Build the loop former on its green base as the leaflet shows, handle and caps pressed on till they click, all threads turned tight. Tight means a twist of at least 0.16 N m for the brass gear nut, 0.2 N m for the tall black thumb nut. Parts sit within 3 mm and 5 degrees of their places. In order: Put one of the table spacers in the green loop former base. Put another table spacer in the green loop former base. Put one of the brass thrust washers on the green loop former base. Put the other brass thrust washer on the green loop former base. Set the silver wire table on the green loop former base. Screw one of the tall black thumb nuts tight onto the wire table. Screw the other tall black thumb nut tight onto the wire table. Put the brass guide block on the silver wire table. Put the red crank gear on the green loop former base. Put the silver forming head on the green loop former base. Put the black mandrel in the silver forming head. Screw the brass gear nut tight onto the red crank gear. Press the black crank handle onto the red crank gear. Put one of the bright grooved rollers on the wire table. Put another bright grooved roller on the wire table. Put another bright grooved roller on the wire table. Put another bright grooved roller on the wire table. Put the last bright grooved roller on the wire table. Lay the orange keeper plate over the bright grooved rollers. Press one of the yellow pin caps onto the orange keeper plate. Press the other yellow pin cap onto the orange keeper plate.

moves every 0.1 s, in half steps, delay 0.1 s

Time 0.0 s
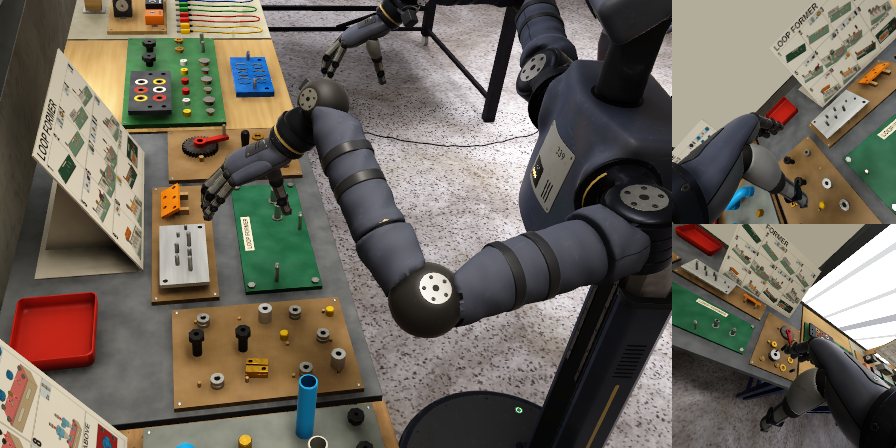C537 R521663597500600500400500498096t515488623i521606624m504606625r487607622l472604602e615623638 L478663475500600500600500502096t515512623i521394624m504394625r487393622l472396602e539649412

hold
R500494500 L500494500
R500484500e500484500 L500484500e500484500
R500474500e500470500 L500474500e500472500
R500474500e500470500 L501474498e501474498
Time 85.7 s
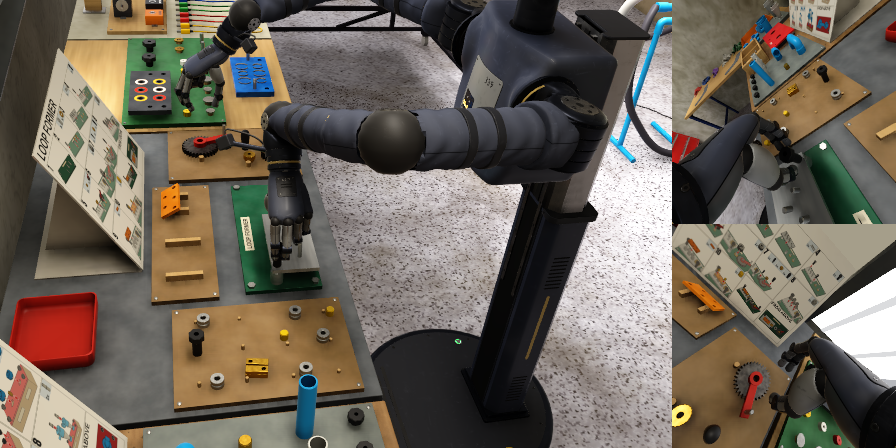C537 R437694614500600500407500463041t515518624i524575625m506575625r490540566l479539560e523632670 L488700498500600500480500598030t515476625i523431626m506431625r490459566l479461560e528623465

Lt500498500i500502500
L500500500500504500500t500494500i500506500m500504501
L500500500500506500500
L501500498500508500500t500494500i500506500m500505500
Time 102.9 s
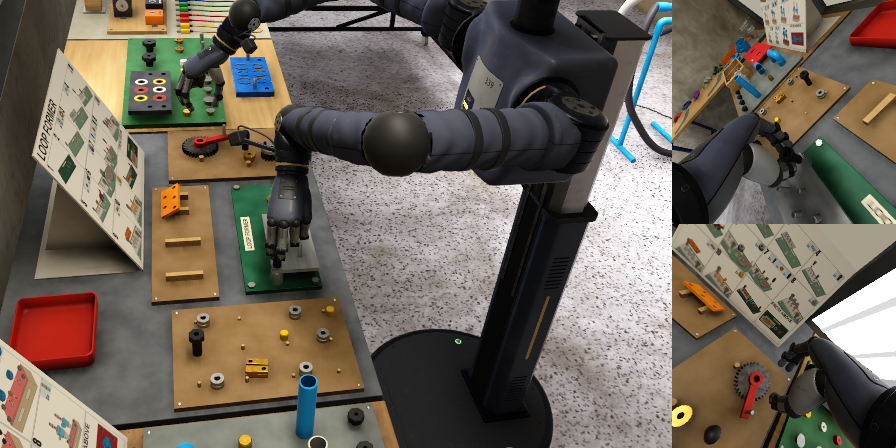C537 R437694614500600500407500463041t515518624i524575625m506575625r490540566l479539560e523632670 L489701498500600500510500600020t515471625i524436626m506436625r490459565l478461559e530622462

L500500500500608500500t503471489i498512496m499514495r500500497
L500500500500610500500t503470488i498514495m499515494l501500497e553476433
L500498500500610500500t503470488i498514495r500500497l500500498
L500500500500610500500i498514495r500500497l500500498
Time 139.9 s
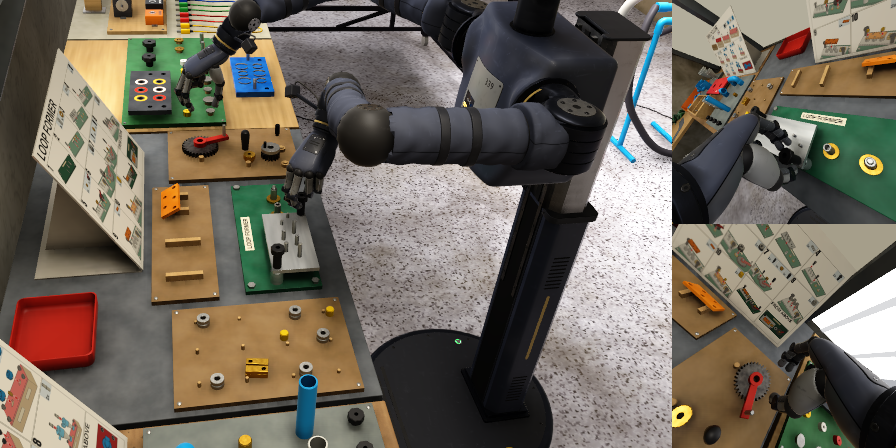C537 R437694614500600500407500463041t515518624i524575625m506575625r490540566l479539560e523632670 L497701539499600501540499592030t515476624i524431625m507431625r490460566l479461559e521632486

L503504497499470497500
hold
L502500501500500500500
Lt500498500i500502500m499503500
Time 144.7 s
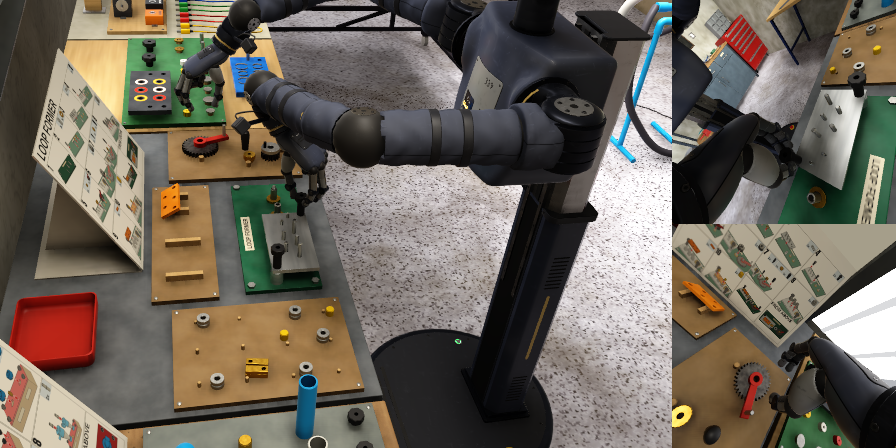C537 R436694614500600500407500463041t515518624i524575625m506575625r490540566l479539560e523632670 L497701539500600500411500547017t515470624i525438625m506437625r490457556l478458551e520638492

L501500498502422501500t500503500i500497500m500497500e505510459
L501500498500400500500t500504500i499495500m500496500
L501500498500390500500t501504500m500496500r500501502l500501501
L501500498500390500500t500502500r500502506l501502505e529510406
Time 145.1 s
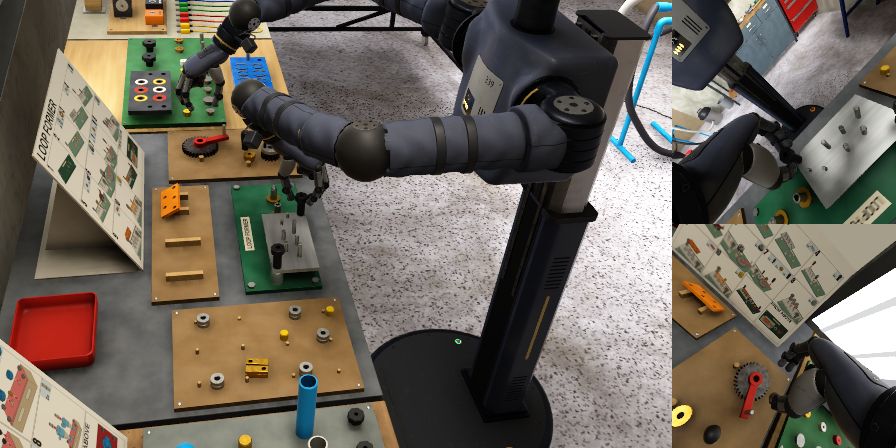C537 R436693614500600500407500463041t515518624i524575625m506575625r490540566l479539560e523631670 L497701539500600500400500495024t515474624i524434625m506434625r490457556l478458551e522641483

L501500498500390500500r500502504l500501504
L501498498502388501500r500502506l501502504e543500399
L503500499502388501500r500501505l501502503
L501500498502390501500l501501503e548476414
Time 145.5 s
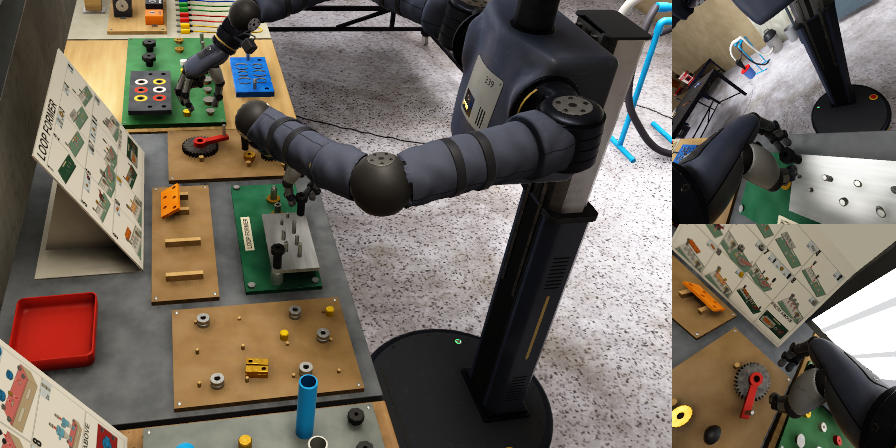C537 R436694614500600500407500463041t515518624i524575625m506575625r490540566l479539560e523631670 L497701539500600499435500424029t515476624i524431625m506431625r490459561l478460555e528643464

L500498500502400501500
L500498500501410503500r500500501e531446452
L502500501501420503500l500499501
L502500501502430501500e510436491
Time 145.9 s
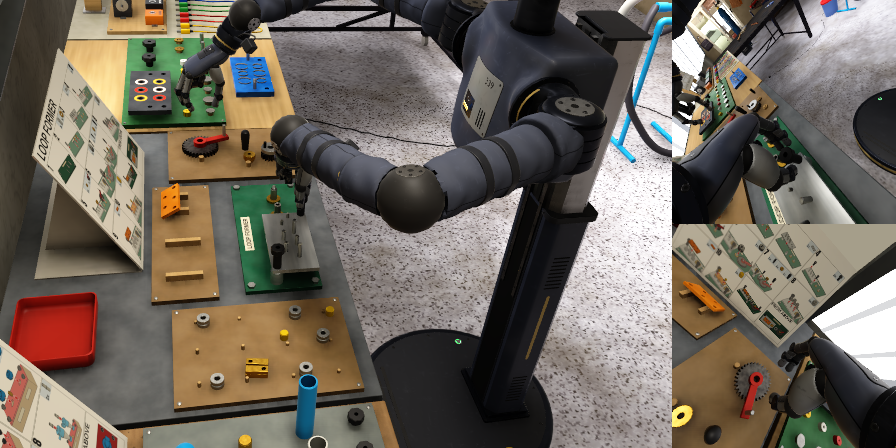C537 R436693614500600500407500463041t515518624i524575625m506575625r490540566l479539560e523631670 L497701538500600499503499400029t515476624i524431625m506431625r490460565l479461558e536635450

L502500501500438500500
L500498500500442500500e504466500
L502500501500440500500e502508494
Re498502499 L501500498500434500500
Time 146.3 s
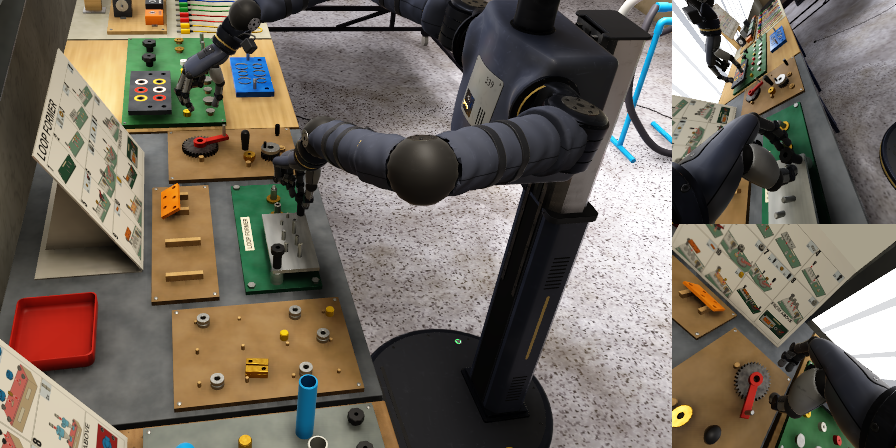C537 R436694614500600500407500463041t515518624i524575625m506575625r490540566l479539560e523632670 L497701539500600499548499412029t515476624i524431625m506431625r490460566l478461559e538624449

L498498499502430501500
L500500500502424501500
L499498502500408500500e469530541
L499500502500394500500
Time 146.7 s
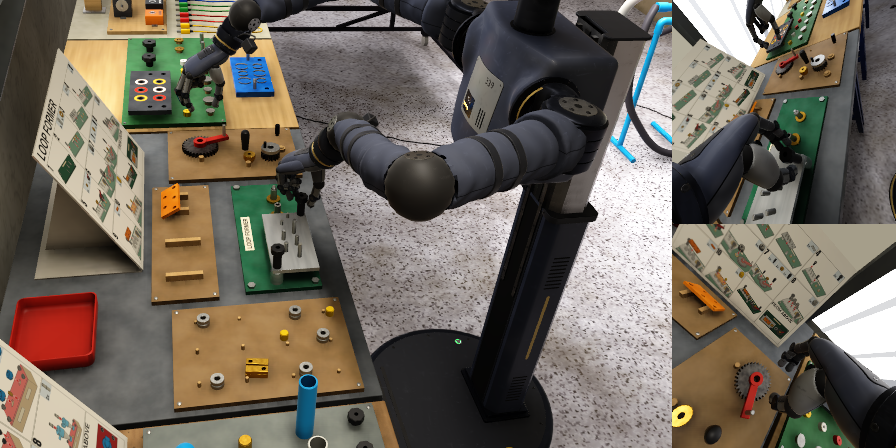C537 R437693614500600500407500463041t515518624i524575625m506575625r490540566l479539560e523632670 L497701538501600500585500447029t515476624i524431625m506431625r490460566l478461559e537631449

L499500502499388502500e450524581
L499500502497388501500
L500500500498388499500e456526598
L502500501499388497500e462502599
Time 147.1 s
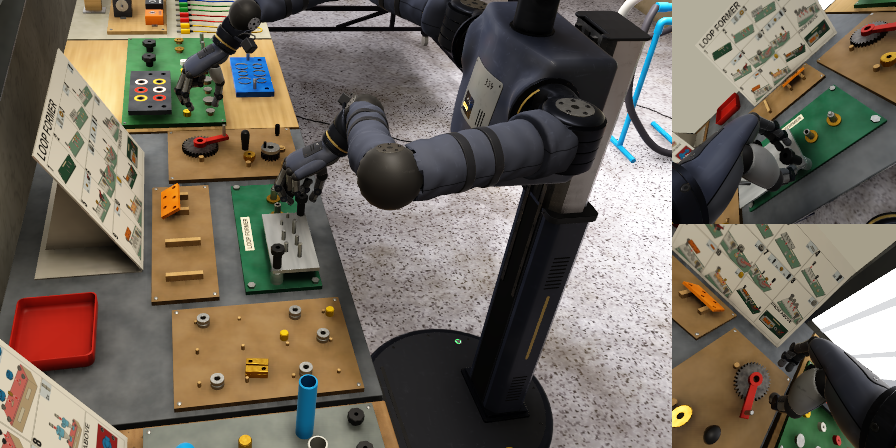C537 R436693614500600500407500463041t515518624i524575625m506575625r490540566l479539560e523632670 L497701539500600501597500523029t515476624i524431625m506431625r490460566l478461559e528637464

L502500501497388497500e466464601
Re500502500 L500500500496388498500e475446598
L500498500498388499500
L502498501498404499500e493536547
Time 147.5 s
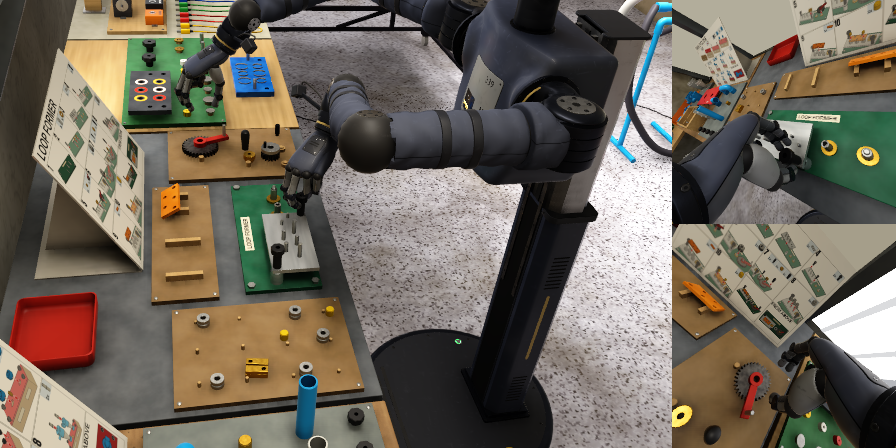C537 R436694614500600500407500463041t515518624i524575625m506575625r490540566l479539560e523632670 L497701539500600501550499587029t515476624i524431625m506431625r490460566l478461559e521632484

L503502499499446497500
L502502496
hold
hold
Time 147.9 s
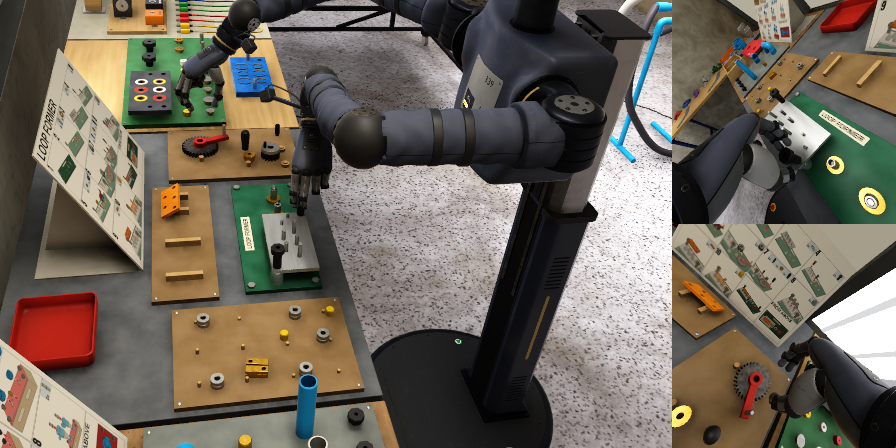C537 R436694614500600500407500463041t515518624i524575625m506575625r490540566l479539560e523632670 L497701538500600500508500600029t515476624i524431625m506431625r490460566l478461559e521637490

L499498502500504500500t500496500i500504500m500505500
L500500500500506500500
L501500498500506500500t500496500i500504500m500505500
L501500498500510500500t500496500i500504500m500505500
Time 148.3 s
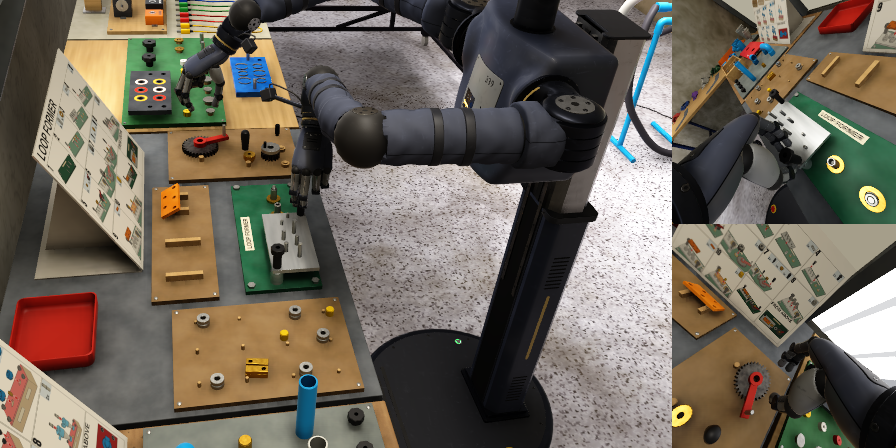C537 R436694614500600500407500463041t515518624i524575625m506575625r490540566l479539560e523632670 L497701539500600500510500599023t515473624i524434625m506435625r490460566l478461559e521637490

L500500500500528500500t500501500i500504500e499480493
L500500500500550500500t501490498i499504499m500505498r500500499e503454484
L500500500500578500500t502478493i498509497m500509495r500500497l500500497
L500498500500598500500t503468487i498513495m500513493l501500497e512454453
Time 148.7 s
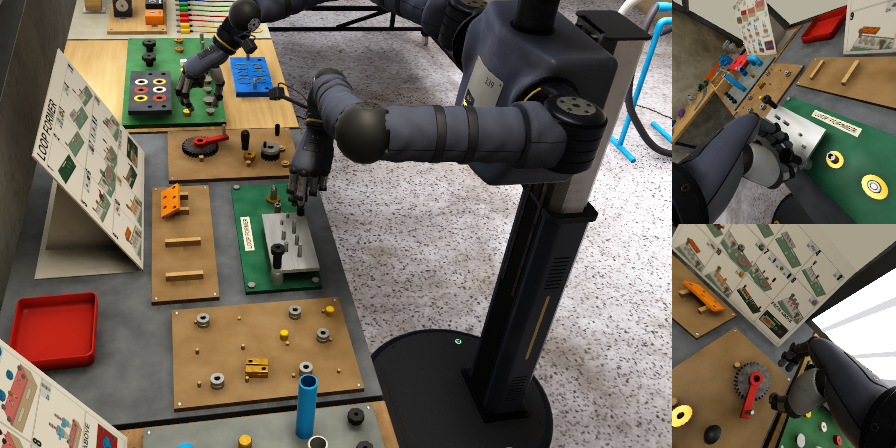C537 R437694614500600500407500463041t515518624i524575625m506575625r490540566l479539560e523632670 L497701538500600500530500595020t516472624i524437625m506438626r490460566l478461559e521632488

L500498500500608500500t502470487r500500497
L498498499500610500500t501469487i498514495m499515493r500500497l501499498
L499498497500612500500t501470488m499516493l501499498
L499498497500610500500t500471488r500500497l500500498
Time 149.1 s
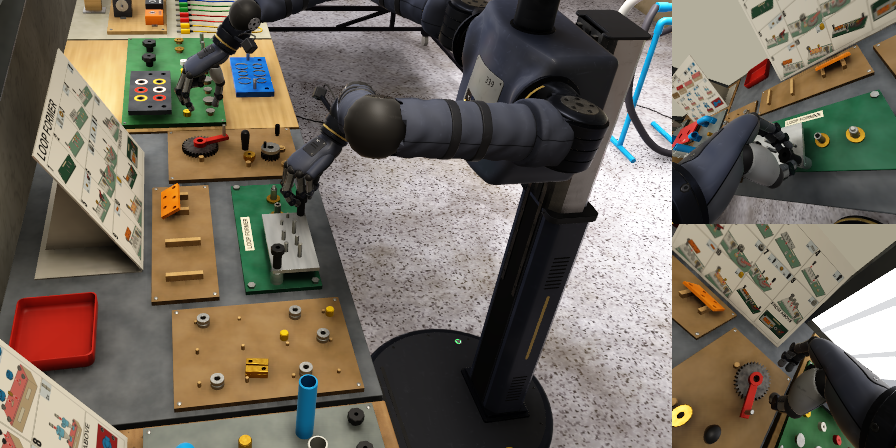C537 R437693614500600500407500463041t515518624i524575625m506575625r490540566l479539560e523632670 L497701539500600500588500548016t517469624i524439625m506437625r490460562l479460556e524624476

L499500497502610501500t500472489i498513496m500514494r500499497l500500498e547482411
L499500497503610499500t499474490i498511496m500513494l500500498
L499500497501602498500t499475491m500512495r500499498l500499498e540472441
L499500497501594498500t498477492i498510497r500499498l500499498
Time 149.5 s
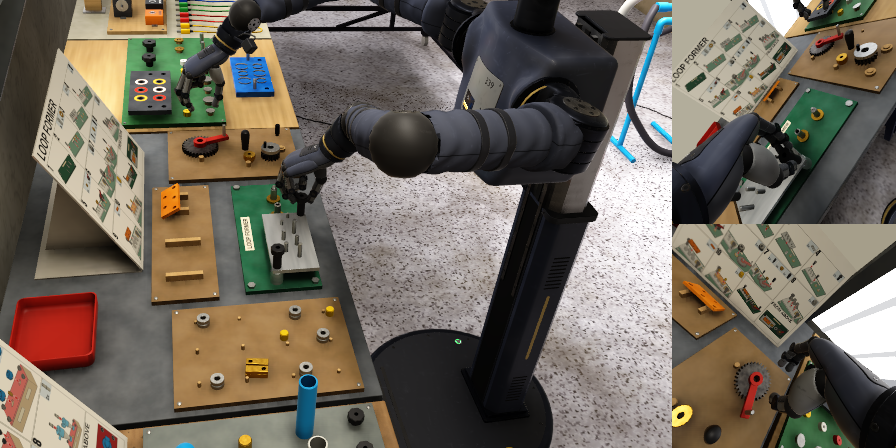C537 R437694614500600500407500463041t515518624i524575625m506575625r490540566l479539560e523632670 L498701539501600499595499469016t517469624i524438625m506438625r490459558l479460553e533620457

L499500497502578501500t498478492i499510497m500512495e516448498
L498500499502554501500t498479493m500512495r500499499l500499499
L498500499503540499500t499480493i499509497m500511495r500499499
L496500498501534498500t499480493i498508497e499466523
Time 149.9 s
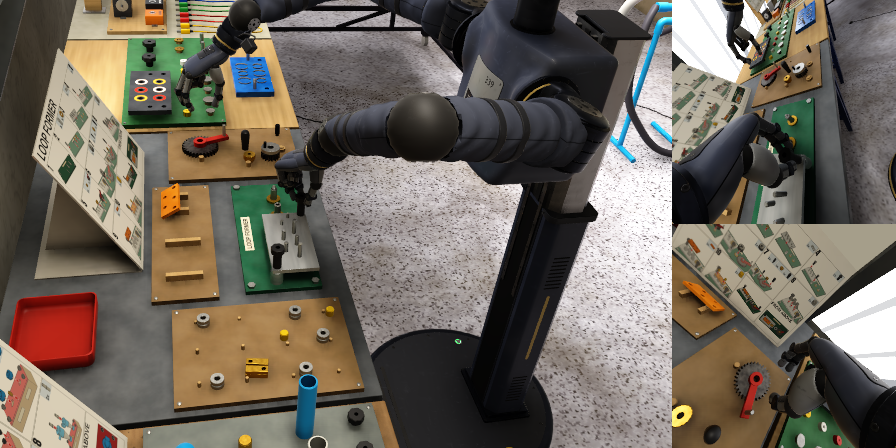C537 R437694614500600500407500463041t515518624i524575625m506575625r490540566l479539560e523632670 L498701539500600499563500422017t516470624i524439625m506437625r490458557l478459551e537610456

L496500498500534500500t499487496i499504499m500508497r500499499
L496500498500534500500t499484495i499505498m500509497e502548470
L496500498500538500500t500479493i499508498m499511496e503588451
L498500499500552500500t500476491i498509497m499512495e503622453
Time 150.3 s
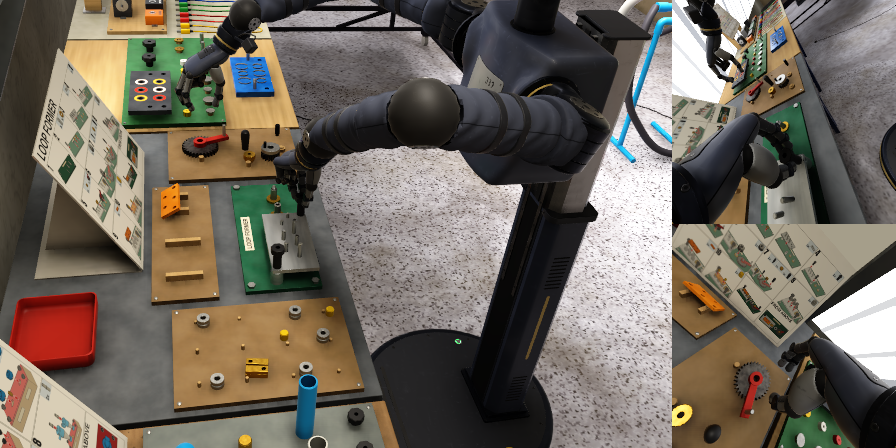C537 R437693614500600500407500463041t515518624i524575625m506575625r490540566l479539560e523632670 L498701539500600500538500408017t515471624i524438625m507437625r490457556l478458551e537615453

L498500499500566500500t500476491e498628473
L498500499501576498500e494616499
L498500499501590498500t500477492
L498500499501604498500
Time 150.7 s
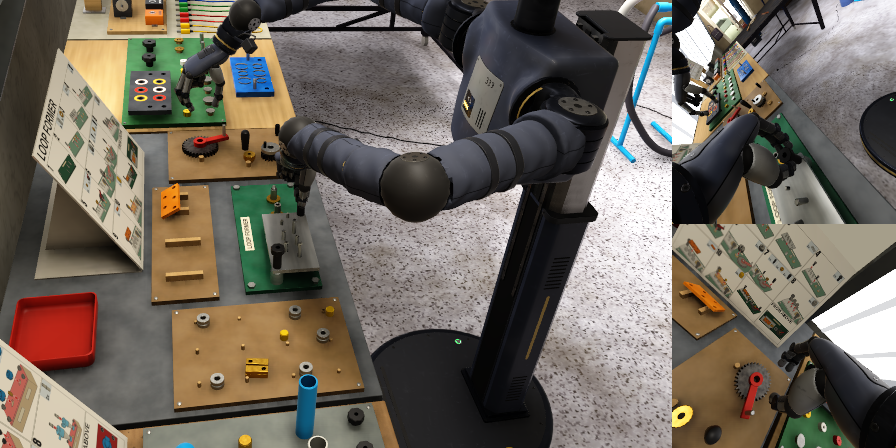C537 R437693614500600500407500463041t515518624i524575625m506575625r490540566l479539560e523632670 L497701538500600500498500400017t515470624i524438625m506438625r490457556l478458551e536634450

L497500501500612500500i498511497
L499500502498612499500e450508596
L500500500498612499500
L500500500498612499500e460488603
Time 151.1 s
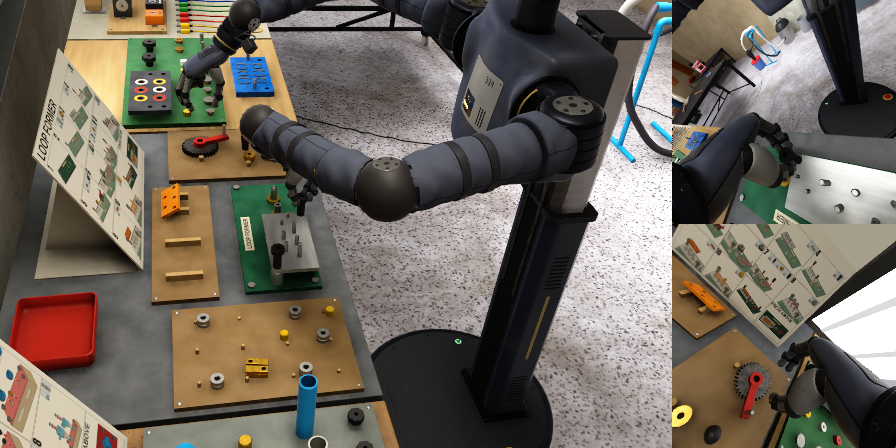C537 R437694614500600500407500463041t515518624i524575625m506575625r490540566l479539560e523632670 L497701538499600501421500438017t516470624i523438626m506438625r490457556l478458551e526642471

L500500500498612499500t499479492i499510496m500511495
L500500500498612499500e476484592
L500500500497612501500t498480493
L500498500497602501500
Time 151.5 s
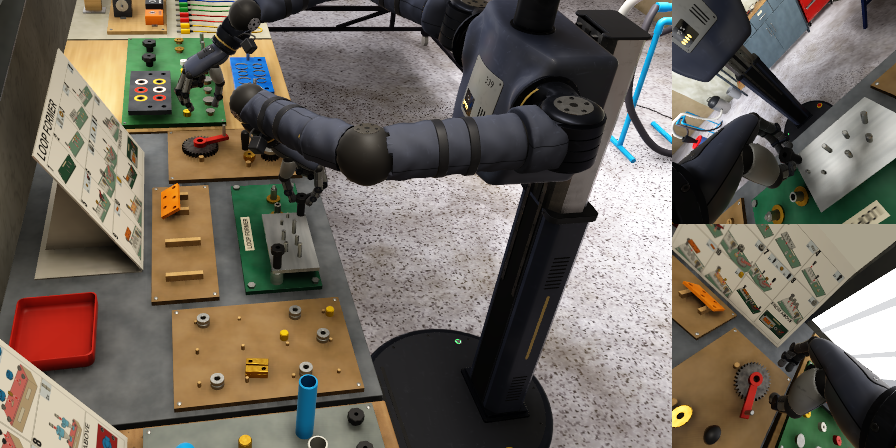C537 R436694614500600500407500463041t515518624i524575625m506575625r490540566l479539560e523632670 L497701538500600502400500505017t516470624i524438625m506438625r490457556l478458551e521640485

L500498500496564498500t499477492i498510497m500512495
Lt499476491i498511496
L500498500497504501500
hold
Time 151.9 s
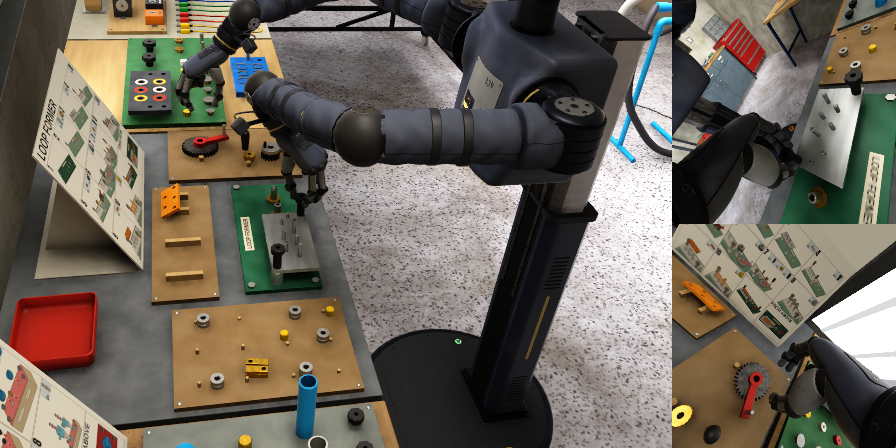C537 R436693614500600500407500463041t515518624i524575625m506575625r490540566l479539560e523632670 L497701539501600500414501551017t515470624i524438625m506438625r490457556l478458551e520638492

hold
L502500501500494500500t500483495i498507498m499509497
L500500500500486500500t500495499i499502499m500503499
L500500500500468500500t500501500i500499500m500499500
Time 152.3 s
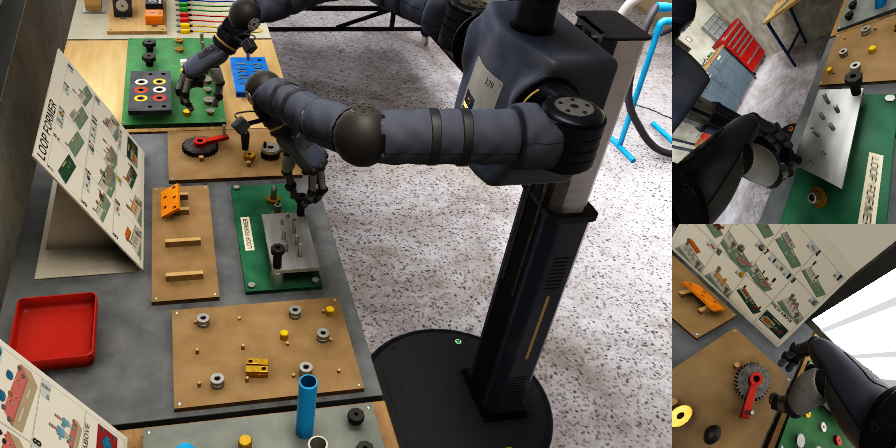C537 R436693614500600500407500463041t515518624i524575625m506575625r490540566l479539560e523632670 L497701539500600500413500550017t515470624i524438625m506437625r490457556l478458551e520638492

L502500501500448500500t500502500i500498500m500498500
L502500501500422500500t500503500i500497500m500497500e507512457
L500500500500402500500t500504500i500496500m500496500
L501500498502392501500e521512415
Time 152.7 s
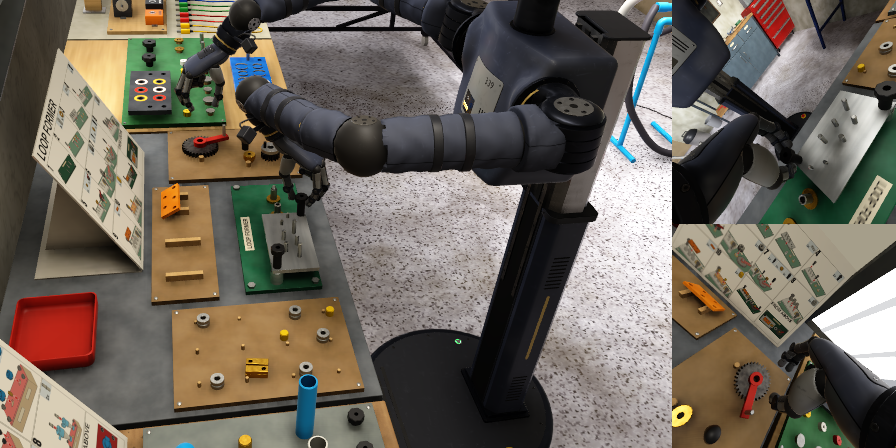C537 R437694614500600500407500463041t515518624i524575625m506575625r490540566l479539560e523632670 L497701539500600500401500515022t514473624i524436625m506435626r490457556l478458551e521640487

L502500496502388501500t500501500r500500501
L501500498500388500500i500499500r500501502l500500503e536502400
L501500498500388500500i500499500r500502506l501502505
L500498500502388501500t501500500i499499500r500501504l500501503e548490403
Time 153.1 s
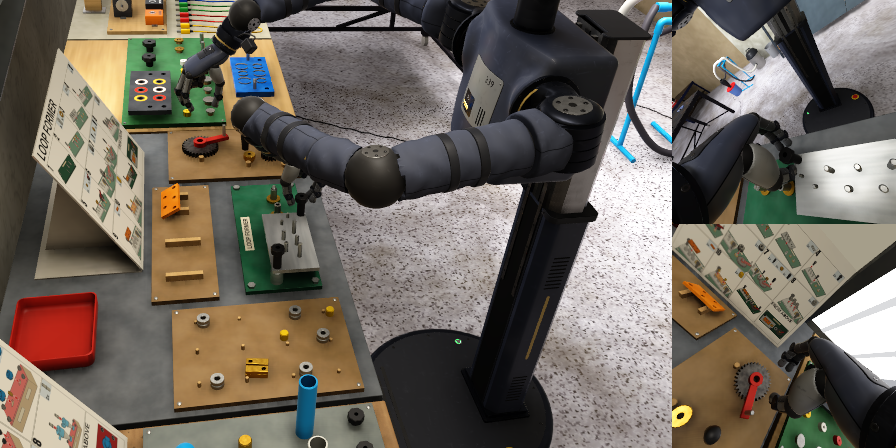C537 R437694614500600500407500463041t515518624i524575625m506575625r490540566l479539560e523632670 L497701538500600499421500439028t514475624i524432625m506431626r490458557l478458552e526642469

L500498500502390501500l501502505
L501498498502400501500r500502503
Re502500501 L503500499501412503500r500502504e530446454
L502500501501420503500l500500502
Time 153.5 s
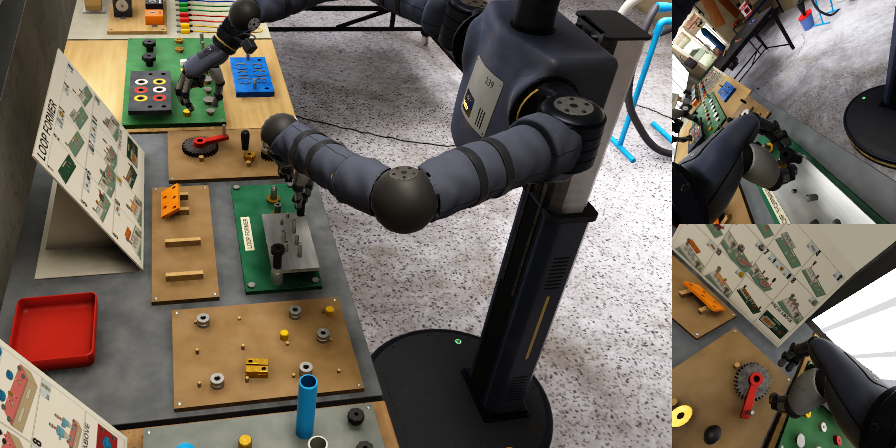C537 R437693614500600500407500463041t515518624i524575625m506575625r490540566l479539560e523632670 L497701538501600499488499401028t515475624i523431625m506431626r490459561l479461557e535639452

L500498500502430501500e510432491
L502500501502438501500r500499501
L502500501500442500500r500499501e504466500
L504500502501440498500e502506496
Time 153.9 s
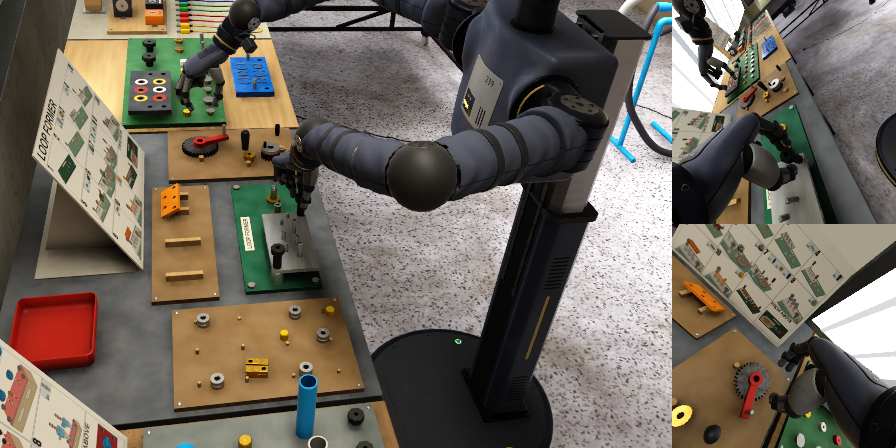C537 R437693614500600500407500463041t515518624i524575625m506575625r490540566l479539560e523632670 L497701538500600500544500410028t515475624i523431625m506431626r490460565l478461559e538624449

L500500500500434500500
L498498499499430502500r500500501
L500500500500424500500
L497498501500408500500e472536536
